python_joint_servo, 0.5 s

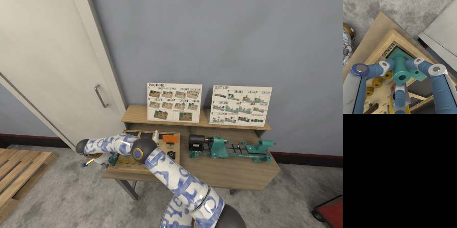R joints -51 72 43 51 -58 70 80, 350 579 88, 23 -2 -97, 96 19 22, 22, tips 0 -19 145, 17 10 145, -16 10 147. Torso joints 581. Base. Head 4 42. Camera 24 157 812, 74 5 -67, 7 -100 0
arm.servo_j([-0.897, 1.257, 0.756, 0.890, -1.014, 1.229, 1.397])
arm.gripper.move(0.022)
arm.move_thumb(0.000, -0.019, 0.145)
arm.move_index(0.017, 0.010, 0.145)
arm.move_middle(-0.016, 0.010, 0.147)
torso.move(0.581)
base.move(0.000, 0.000, 0.000)
head.move(0.068, 0.733)

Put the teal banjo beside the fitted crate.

arm.servo_j([-0.895, 1.262, 0.748, 0.906, -1.019, 1.210, 1.410])
arm.gripper.move(0.020)
arm.move_thumb(0.000, 0.009, 0.129)
arm.move_index(-0.020, -0.010, 0.115)
arm.move_middle(0.022, -0.009, 0.114)
